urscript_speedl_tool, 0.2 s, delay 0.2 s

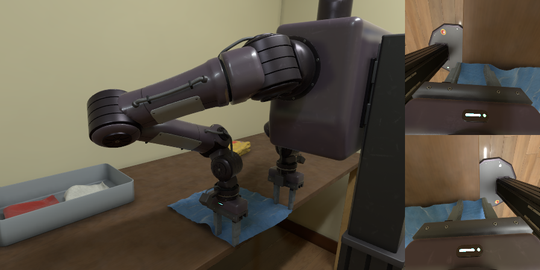R 294 457 844, 1 100 -3, 69 -3 -72, 44. L 77 456 652, 4 100 -1, -68 4 73, 54. Base. Camera 1271, 0 25 97, 100 -2 0

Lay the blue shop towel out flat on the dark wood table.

speedl(in_tool([0.001, -0.022, 0.000, 0.00, 0.00, 0.00]), a=5) # right
rq_move(152) # right
speedl(in_tool([0.000, 0.020, 0.000, -0.05, -0.02, 0.03]), a=5) # left
rq_move(130) # left
set_base([0.000, 0.000, 0.00])
